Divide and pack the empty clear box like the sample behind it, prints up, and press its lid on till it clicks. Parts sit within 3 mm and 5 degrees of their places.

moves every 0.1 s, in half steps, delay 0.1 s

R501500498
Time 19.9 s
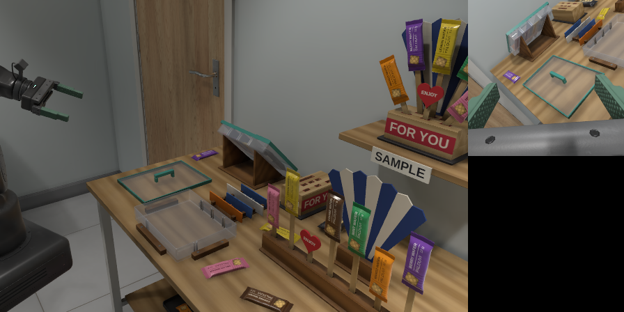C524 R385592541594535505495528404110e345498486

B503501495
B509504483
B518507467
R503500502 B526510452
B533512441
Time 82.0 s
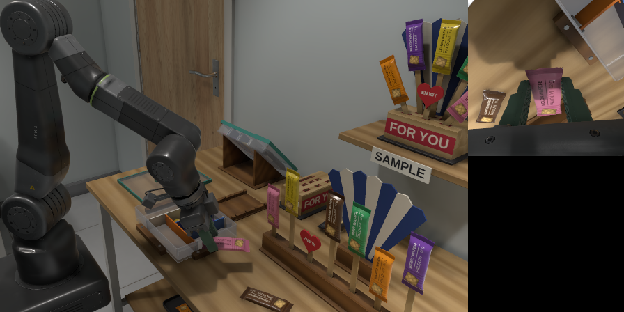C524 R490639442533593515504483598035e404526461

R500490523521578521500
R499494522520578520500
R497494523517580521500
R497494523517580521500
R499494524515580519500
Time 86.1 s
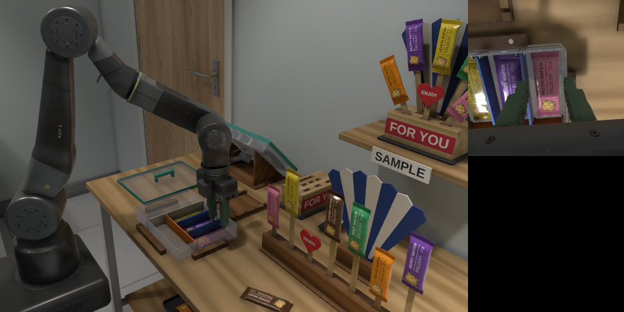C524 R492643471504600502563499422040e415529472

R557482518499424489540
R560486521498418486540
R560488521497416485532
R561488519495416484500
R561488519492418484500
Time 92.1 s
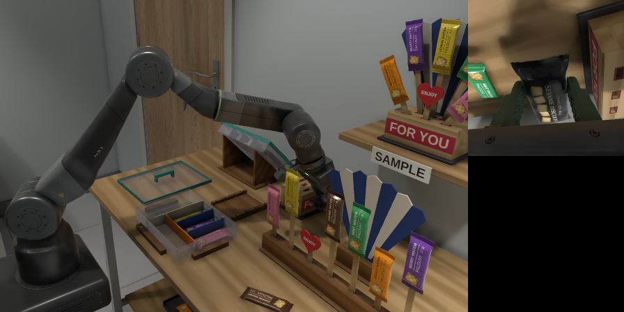C524 R560637487538591518458500591047e453551478

R384470510
R383474511
R383474508
R383476508
R383476508
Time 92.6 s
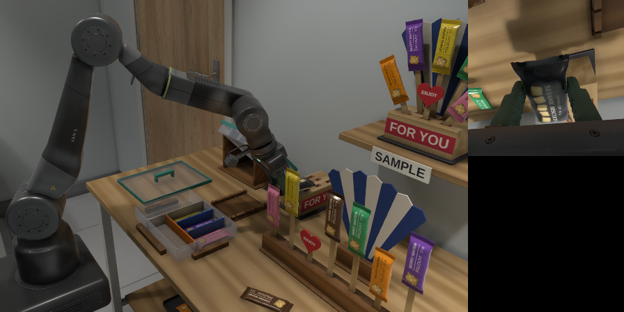C524 R529630489539591518458500591047e428534476

R380482509498498503500
R378490508494496508500
R378500508491492516500
R378510508488490519500
R377516506486488522500
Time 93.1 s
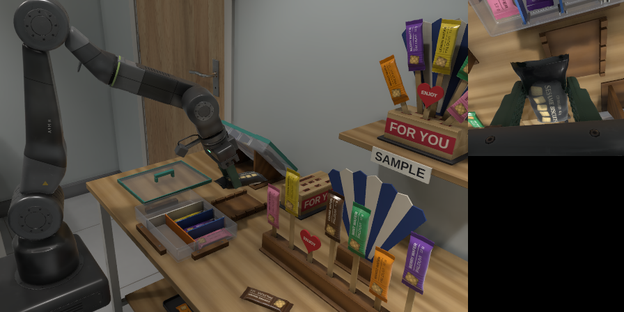C524 R497627492531594514455502589047e402525472

R377516506485486523500
R377516506486486525500
R380516506487486523500
R392514506489488521500
R411512505490490520500
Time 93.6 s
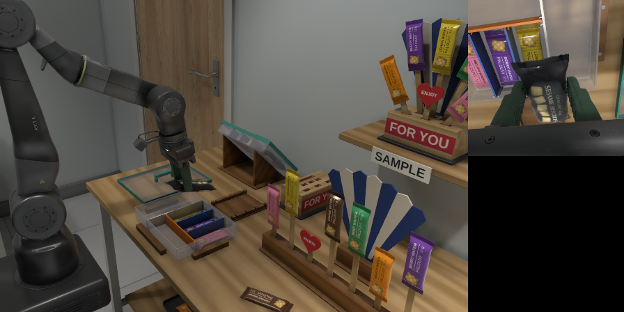C524 R465632493511599505444502583047e386523467

R436508504493492515500
R459504504497496510500
R480502503
hold
hold
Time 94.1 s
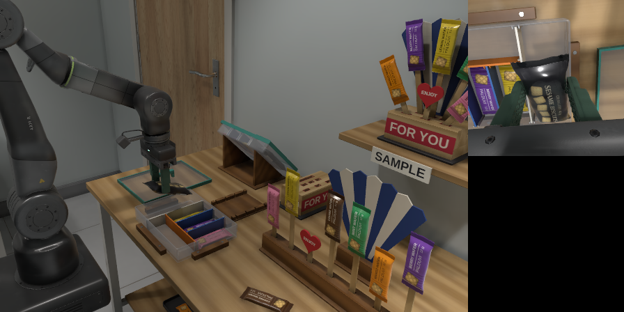C524 R452634494501600501440500580047e381523464

hold
R500500500
R501502498
R503502500
hold
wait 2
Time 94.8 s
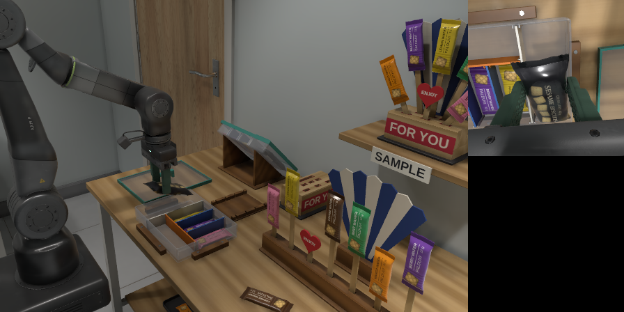C524 R453634494501600501440500580047e381523465

R499508502497508498500
R500518503494514498500
R500528503496510499500
R500532500
R500532500
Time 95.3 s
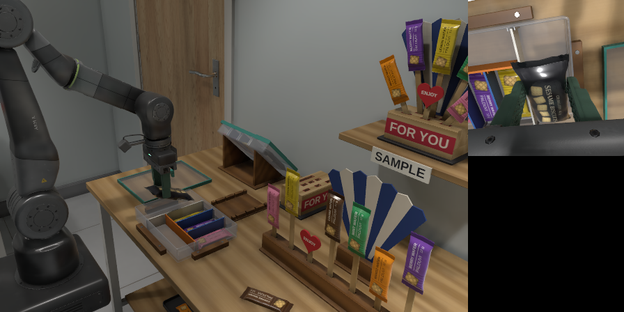C524 R453639495502600498446503584047e384523466

R500530500
R498528499
R498526499500500500509
hold
R500504500
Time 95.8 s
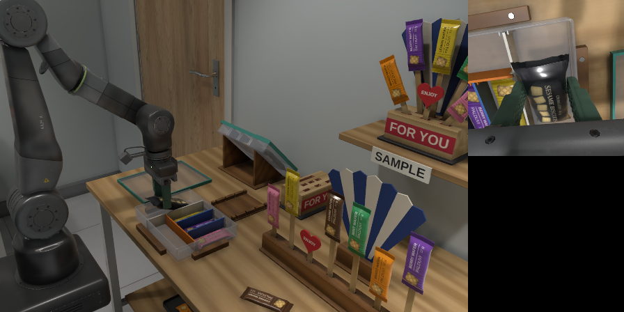C524 R453646495502600498445503584047e389524470

hold
hold
hold
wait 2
R506480499498498499489
R518462496497492498500
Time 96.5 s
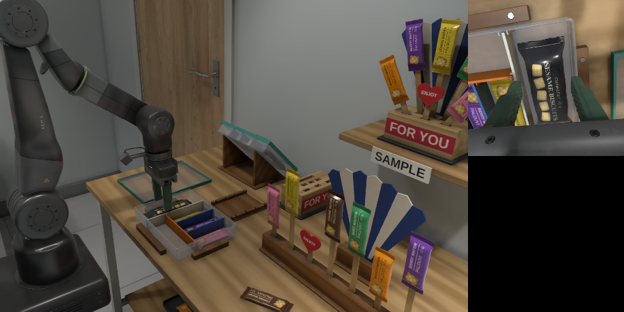C524 R453646495502600498445503584056e390524471

R553468487492476494500
R590488481486460489500
R615500478480452487500
R623504474477448487500
R626504473474446488500
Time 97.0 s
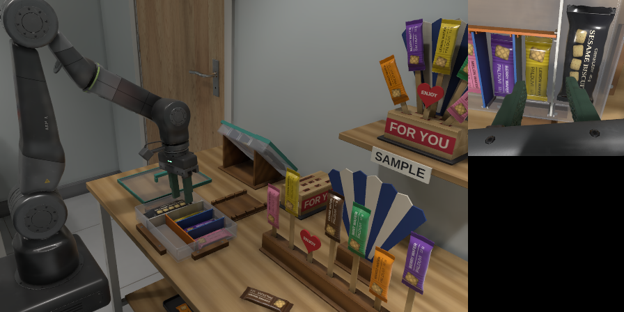C524 R470641491510599490426514566045e396525474

R625504475473446489500
R625504475470446493500
R626504473469448494500
R625504475468448496500
R623502474465450496500
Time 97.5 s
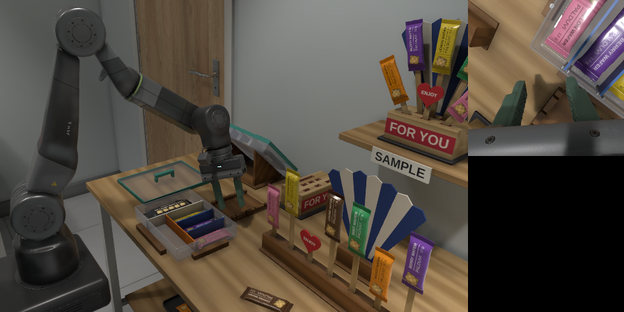C524 R504642483525593474406530518045e419531482

R623502474464450498500
R625502475463450499500
R625502475462452501500
R622502475460456502500
R621502477462458504500
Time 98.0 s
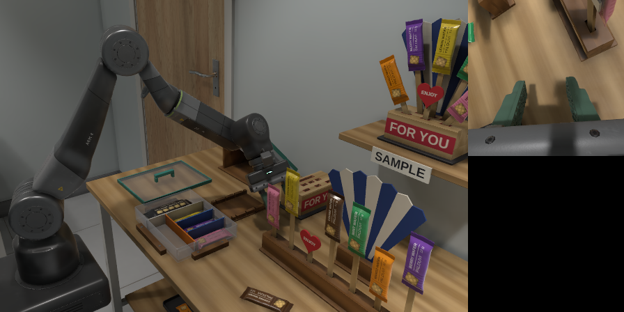C524 R537643476539583460410526465045e440542486

R618502477465462503500
R613504478470472503500
R603508481478480503500
R599512483484484501500
R596512483488488499500
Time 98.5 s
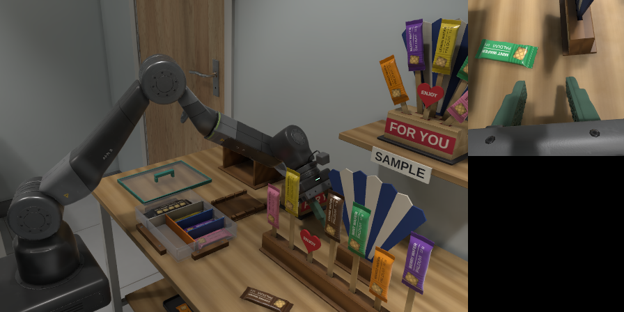C524 R568645470548572450424507436045e460559487

R591512484490492500500
R581512486493494500500
R561510489496494499500
R540504493497496500500
R518498499
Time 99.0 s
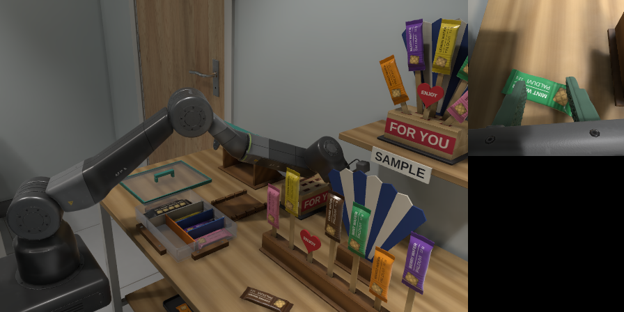C524 R590649465551569449429501430045e474578487

hold
R497498500
hold
hold
hold
R496496502
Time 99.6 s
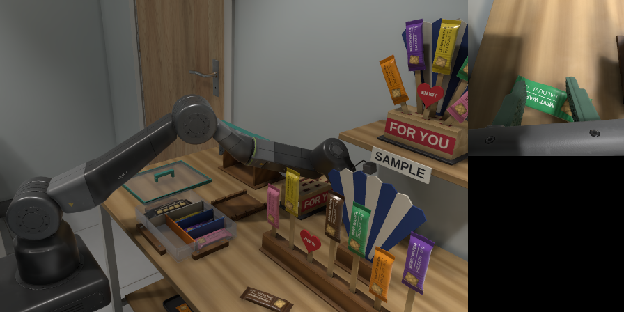C524 R593649465552568448429500429045e476581487

hold
hold
R497496500
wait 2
R509500489497500498500
R521502476
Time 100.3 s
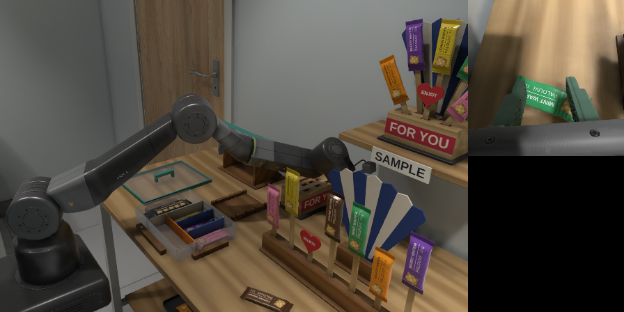C524 R593649465552568448429500429045e476581487

R530506467496500495500
R530504467
R522512474
R514516485502500501500
R500518500504500505500
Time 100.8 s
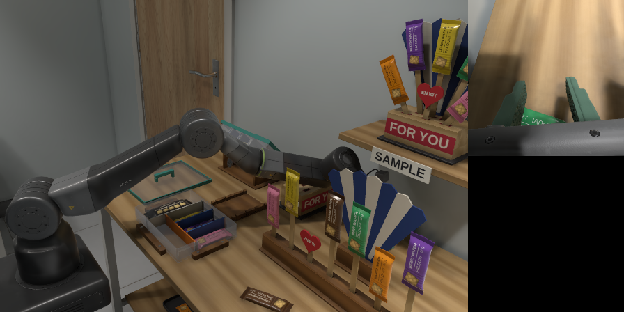C524 R600652457553566447429500429045e480589484

R487512510506500505500
R478506519506502505500
R472502524506504505500
R469498527504508505500
R467498527504512505500
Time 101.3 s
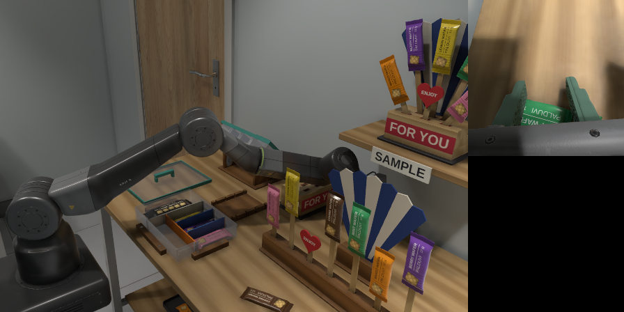C524 R596654461549571450428500431045e480589485

R468500528506514505500
R468502528506516505500
R470502530506516505500
R470502530506516505500
R468502531508516506500
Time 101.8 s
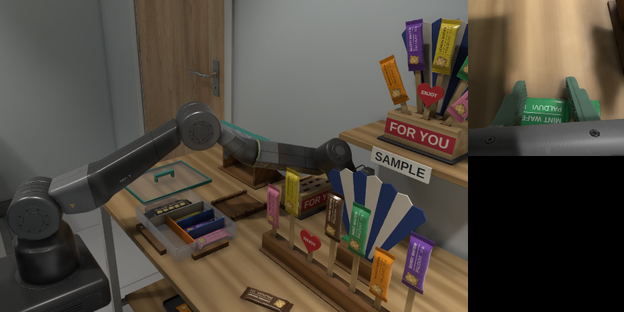C524 R589654469539576447419501441045e478587490

R470502533510516507500
R472504534510516507500
R474502533508516506500
R477498530506514505500
R483494522505512504500
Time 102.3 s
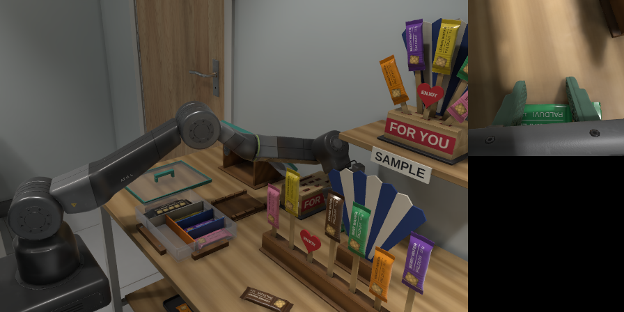C524 R582655478527581449411501454045e477588494

R488482509
R494470498503504500508
R478466496509512492500
R457474500519524482500
R442478503531540473500
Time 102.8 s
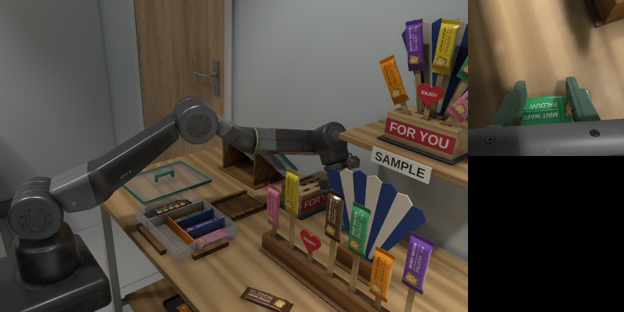C524 R578650479525584451407506463045e475584495

R442486503541552466500
R459490504547560465500
R477488507550564468500
R490488507552566472500
R497488508554566476500
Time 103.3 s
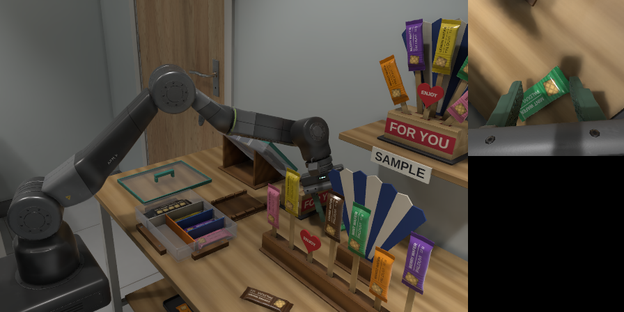C524 R568647481532591472410538522053e463563489

R500488507554566479500
R502488507555566481500
R504488508555566487500
R505488506556564490500
R505496506550558493500
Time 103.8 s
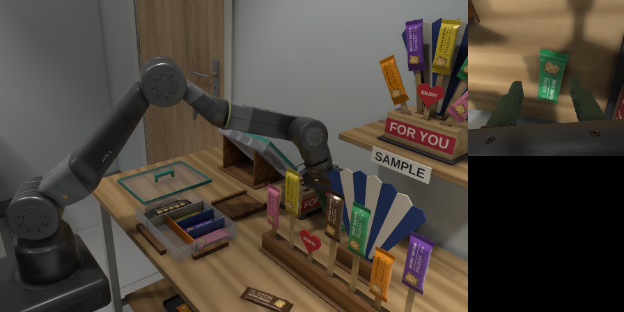C524 R569644482538592497451523584053e460557483

R504508505542546497500
R504520505526526499500
R503524502
R502516501
R499504502500500500500
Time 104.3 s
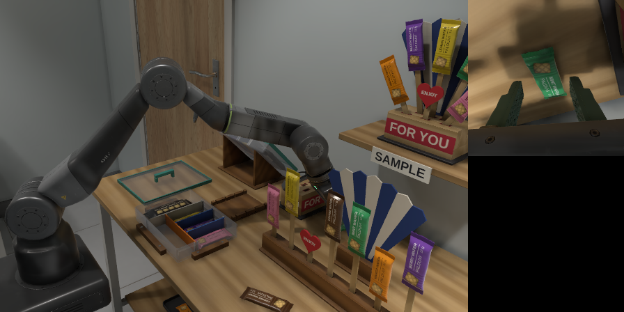C524 R570649483541591509477500597053e460558480

hold
hold
R497512500500502500508
R496526502
R496530502500502500500
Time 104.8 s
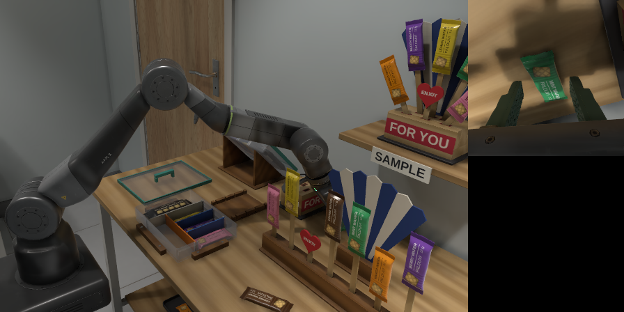C524 R570651484541591509478500598053e461558480

R497524500
R500514500
hold
hold
R497496500500500500473
hold
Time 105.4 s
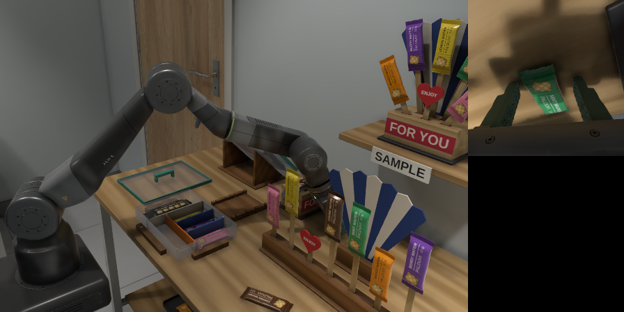C524 R570655484541591509479500598061e463560480

hold
hold
hold
R497498500498500499497
hold
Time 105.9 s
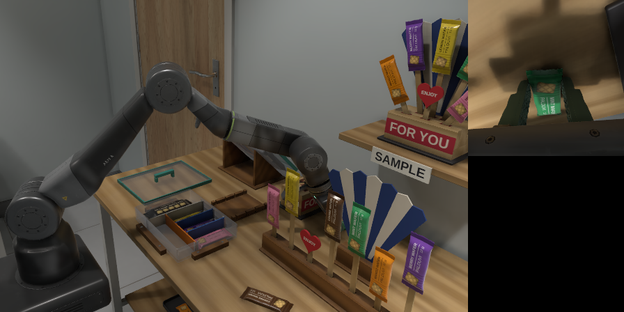C524 R570655484541591509479500598035e463560480

hold
hold
R497474500501500498496
R496450499502502501508
R483428499502506504500
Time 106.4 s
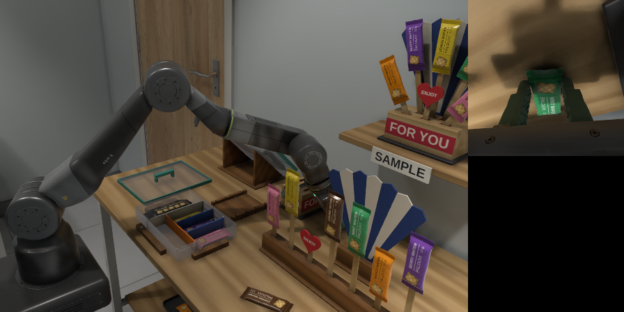C524 R570652484542590509479500598035e462559480

R464424500505514506500
R428440502509530514500
R392466503513544523500
R374484504515552527500
R368490502514556528500
